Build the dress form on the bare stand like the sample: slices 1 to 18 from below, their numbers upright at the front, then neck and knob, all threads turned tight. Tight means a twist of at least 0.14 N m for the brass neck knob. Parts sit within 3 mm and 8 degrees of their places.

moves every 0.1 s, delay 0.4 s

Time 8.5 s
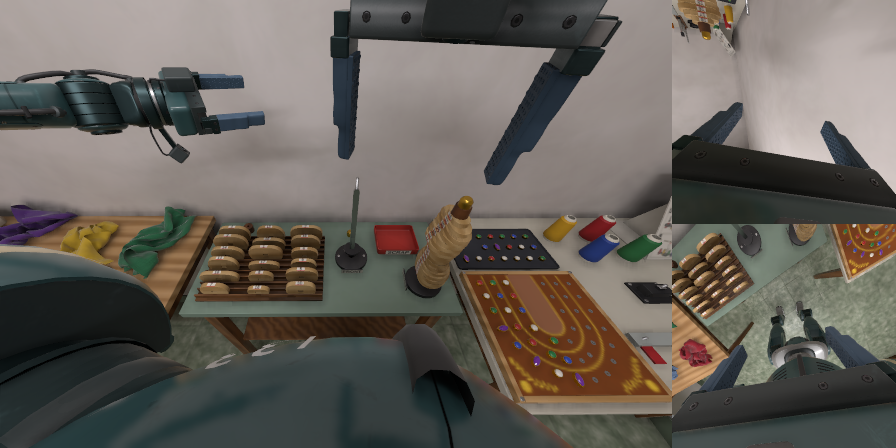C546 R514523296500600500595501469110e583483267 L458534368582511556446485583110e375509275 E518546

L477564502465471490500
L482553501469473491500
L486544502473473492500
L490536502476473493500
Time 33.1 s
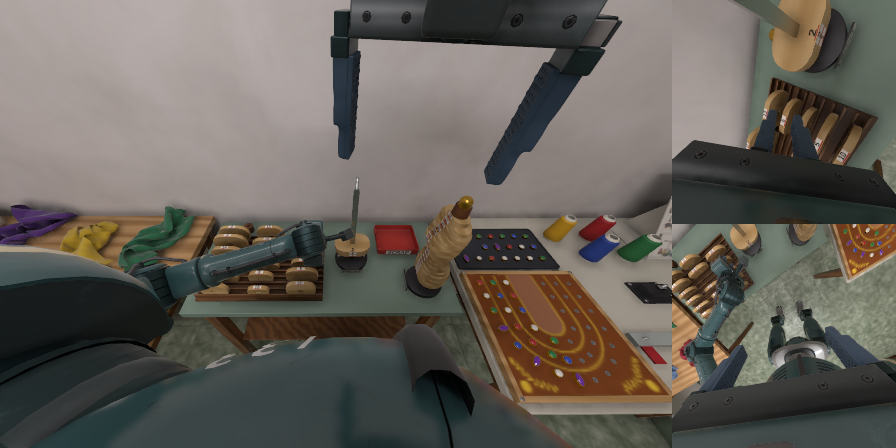C546 R514523296500600500595501469110e583483267 L476630360498585552501552415021e409588301 E518546

L440503517486500501500
L440503517486500501500
L440503517486500500500
L440503516486500500500
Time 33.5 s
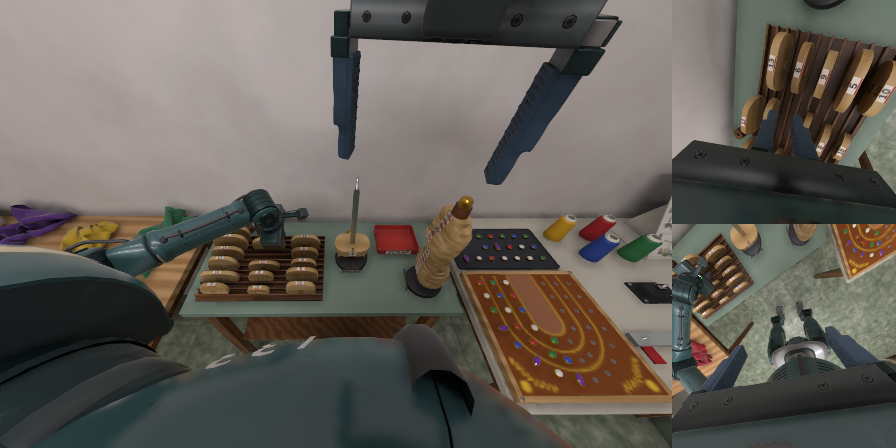C546 R514523296500600500595500469110e583483267 L452631366500594533501533406021e397578299 E518546

L447505515488500500500
L460513511491500500500
L474517507494500501500
L489514503
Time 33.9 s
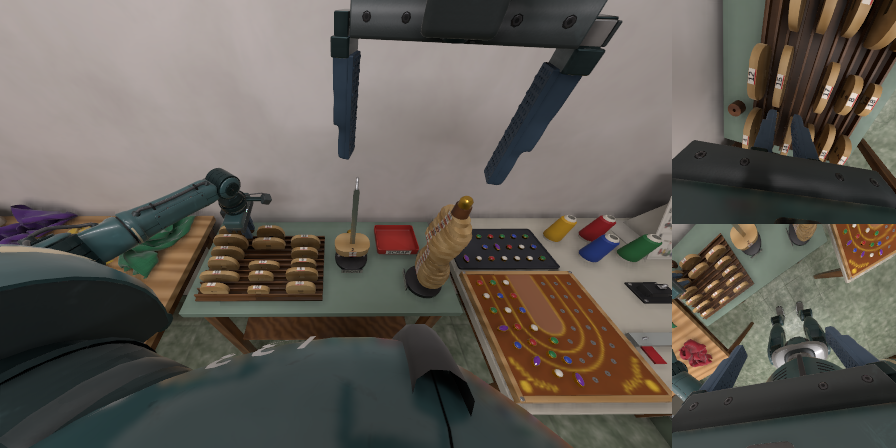C546 R514523296500600500595500469110e583483267 L425633374500599512501512401021e392570300 E518546

L498508501
hold
hold
L500501500
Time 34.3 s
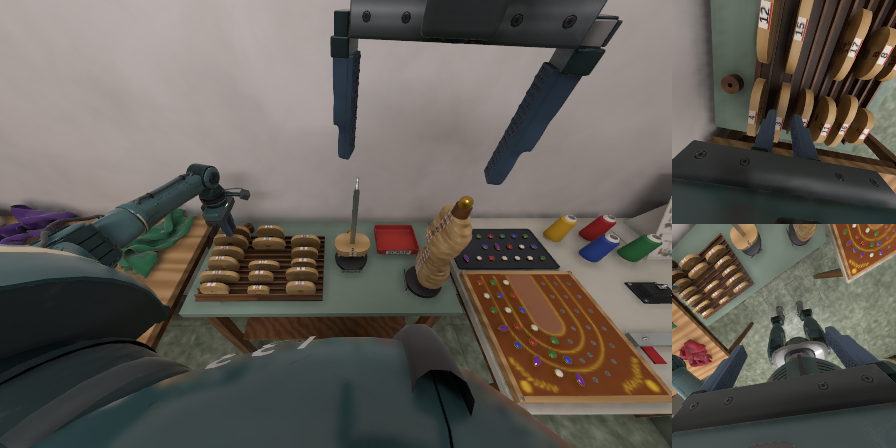C546 R514523296500600500595500469110e583483267 L410638378501600500502500400021e396570305 E518546

hold
hold
hold
L499509501
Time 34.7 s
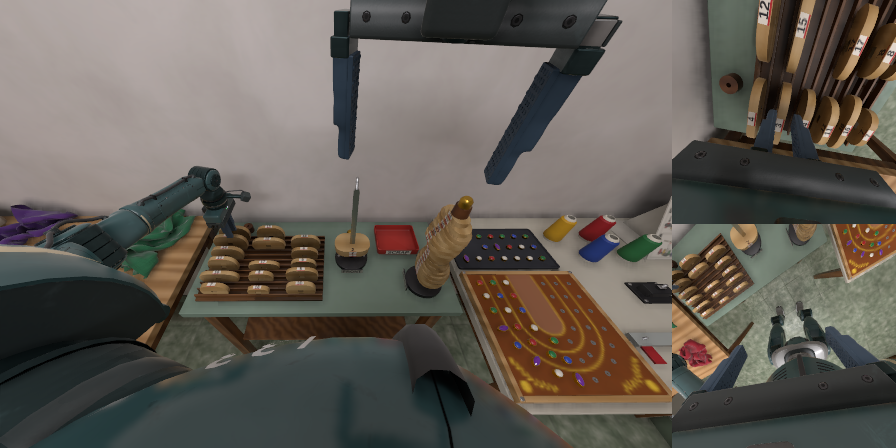C546 R514523296500600500595500469110e583483267 L410639378500600500501500400021e397571305 E518546

L498518502499501500500
L499518501
L500512501
L500506500
L500502500
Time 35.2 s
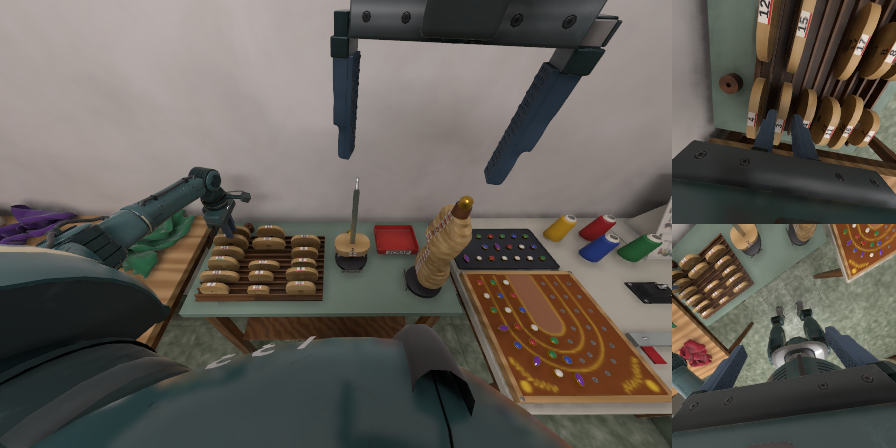C546 R514523296500600500595500469110e583483267 L409641379500600500501500400021e398571306 E518546

hold
hold
L500500500501500500487
hold
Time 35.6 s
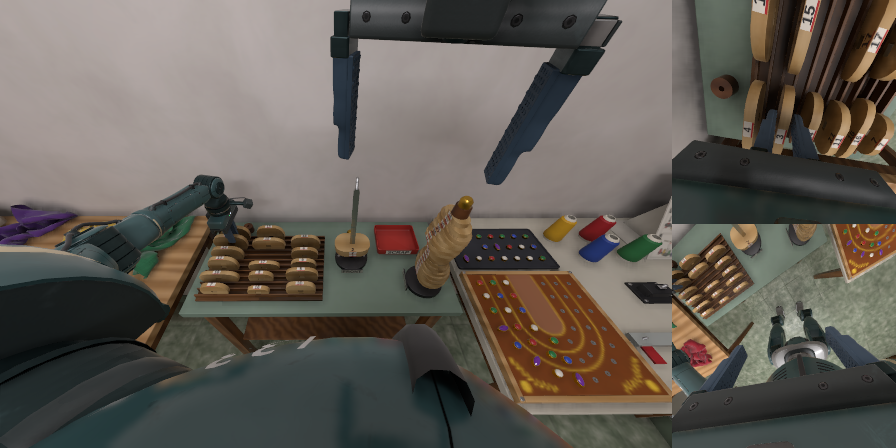C546 R514523296500600500595500469110e583483267 L409646379500600499501499400021e401573307 E518546

hold
hold
hold
L500500500500500500495
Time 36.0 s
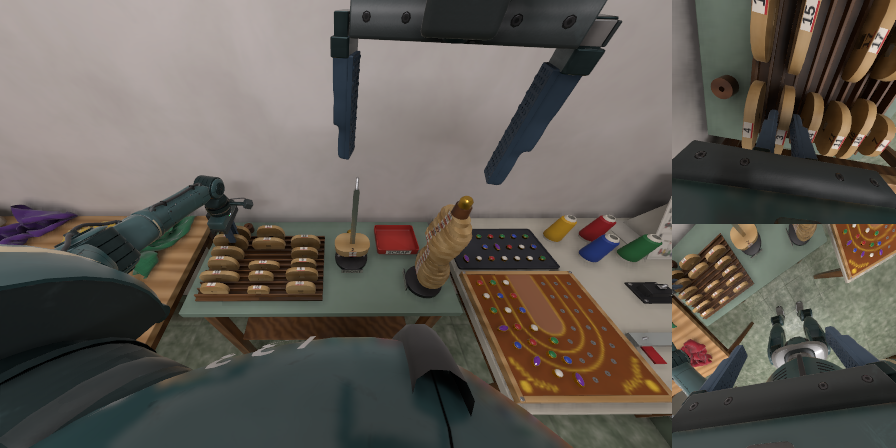C546 R514523296500600500595500469110e583483267 L409647379500600500501500400014e400574307 E518546

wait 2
L500497500
L500483500501500500500
L502467501504500500500
L511458500511499500500
L522456498518499500500
L535459495523500500500
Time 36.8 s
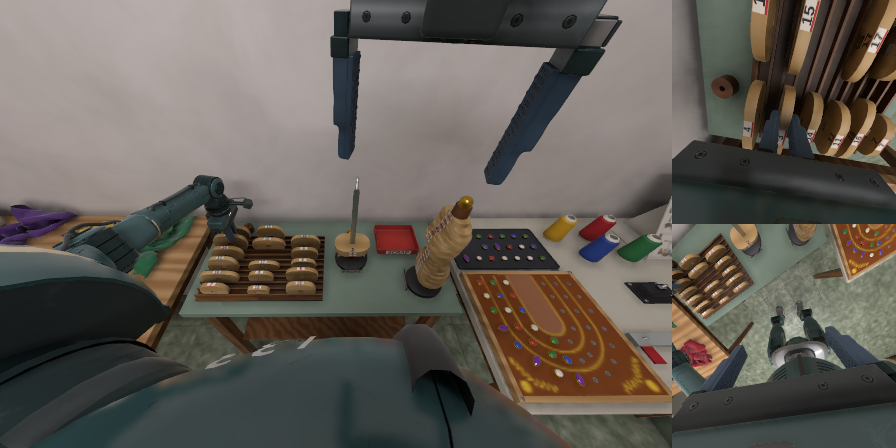C546 R514523296500600500595500469110e583483267 L409644379500600501501501400013e399572306 E518546

L547461493525501500500
L554461491526501499500
L555460491526500499500
L554460491526500499500
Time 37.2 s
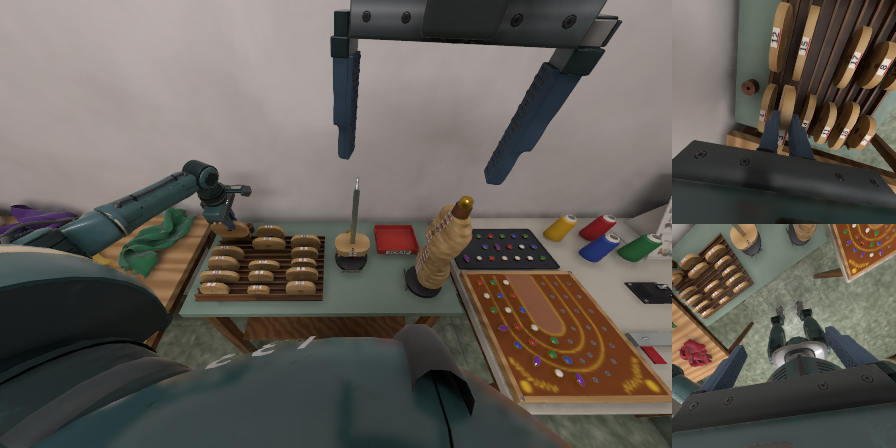C546 R514523296500600500595500469110e583483267 L418625378498597526501526403013e386565297 E518546

L554460490526500499500
L553459490525500500500e520524511
L553458490524500500500
L553457490524500500500
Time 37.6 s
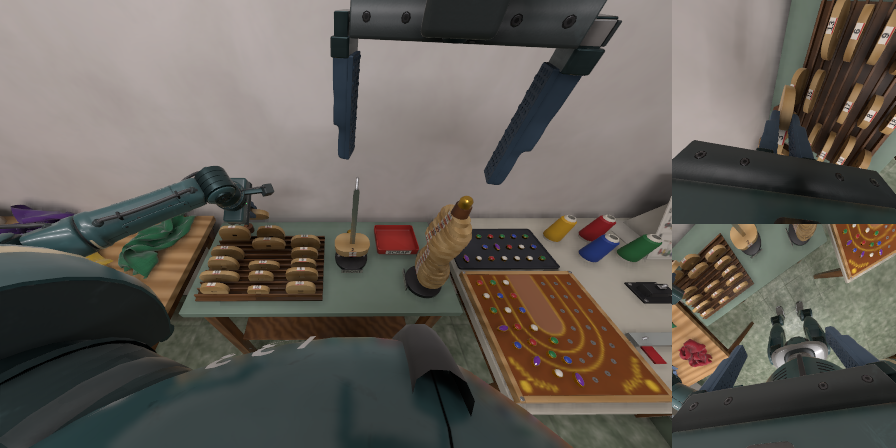C546 R514523296500600500595500469110e583483267 L438610375498582557501557418013e383563293 E518546

L553457489525500500500
L552459489524500500500
L551462490522500500500
L551472493519500500500
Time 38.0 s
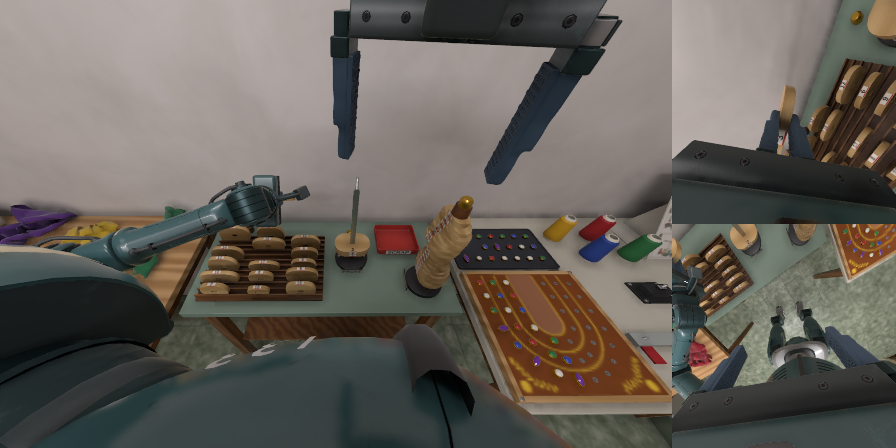C546 R514523296500600500595500469110e583483267 L462592370498555583501583445013e392573298 E518546

L551484497516500500500e550511514
L549493501513500500500
L547498503510500500500
L542501503508500500500
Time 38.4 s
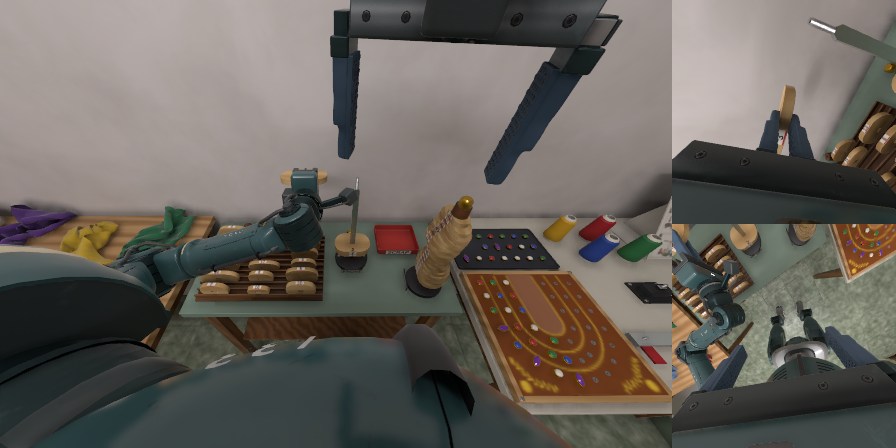C546 R514523296500600500595500469110e583483267 L488574365498521598500598479013e418588307 E518546

L536502502507501500500
L525504501505501500500
L513505501
L505503501
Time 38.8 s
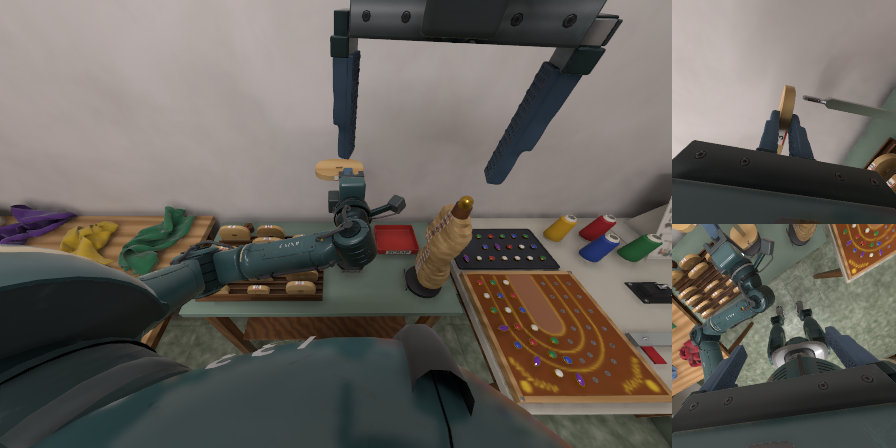C546 R514523296500600500595500469110e583483267 L506573366497506600500600494013e434590310 E518546

hold
hold
hold
hold
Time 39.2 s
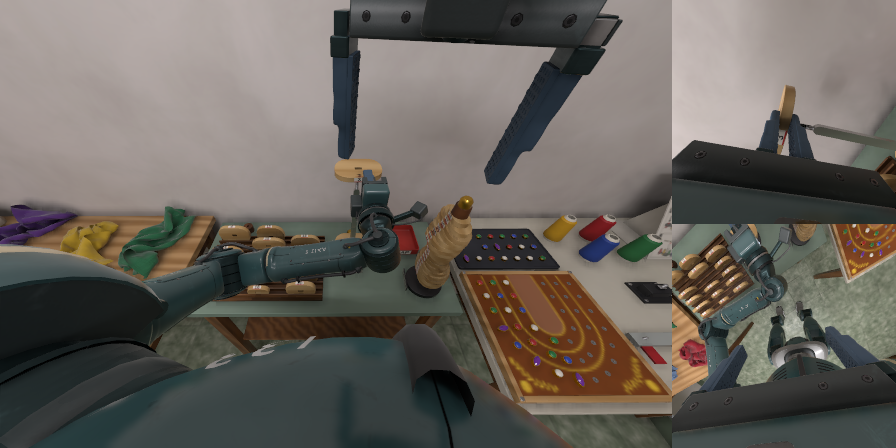C546 R514523296500600500595500469110e583483267 L516574367498500600500600500013e444591310 E518546

L499503500
L498506500
L499509500
L500512500501500500500e498501499
L500520500e497503497
L500529500e497506493
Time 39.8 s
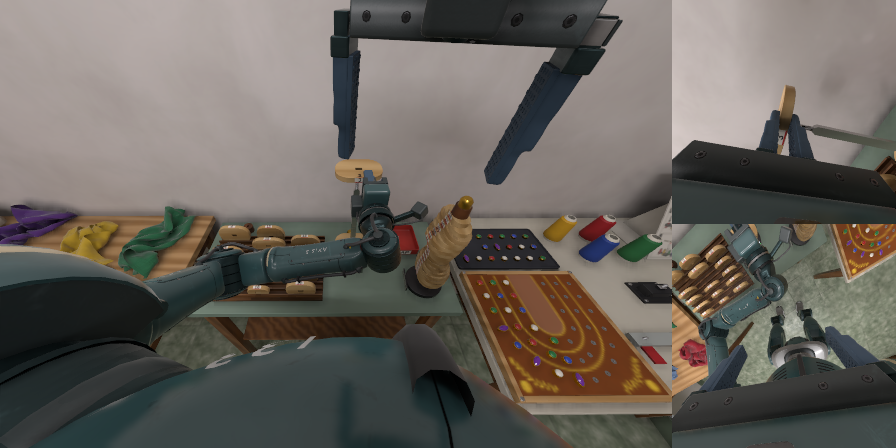C546 R514523296500600500595500469110e583483267 L516575367498501600500600499013e444592310 E518546

L501542500e498509489
L501551500e499511487
L501556499e502512486
L500555500e505511487
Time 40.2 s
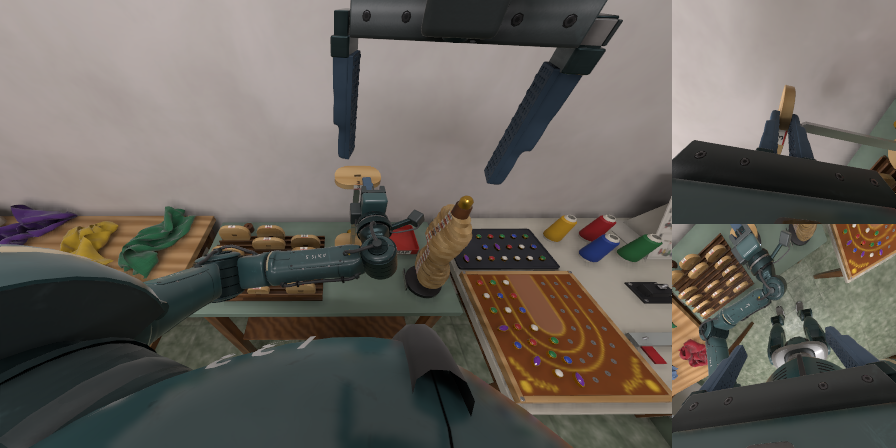C546 R514523296500600500595500469110e583482267 L515583367497500600500600500013e442593308 E518546

L500556500e508510487
L501556499e512509487
L501553500
L501548500
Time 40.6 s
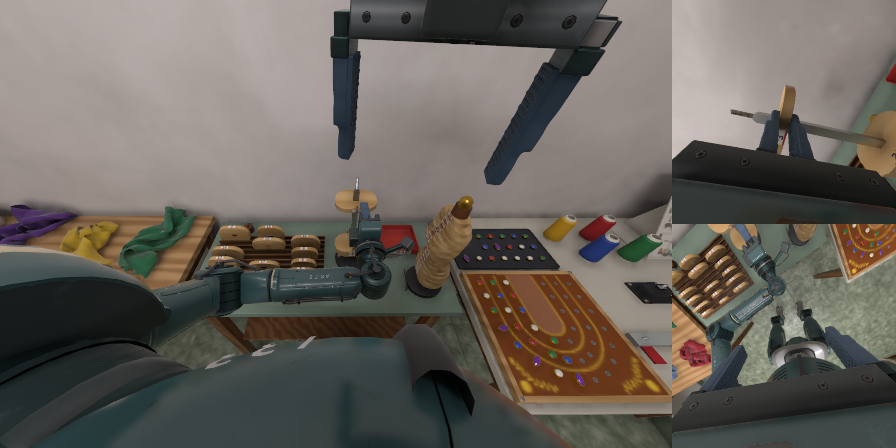C546 R514523296500600500595500469110e583483267 L515602367497499600500600501013e443597303 E518546

L501536500
L501524499
L501511500499501500500
hold
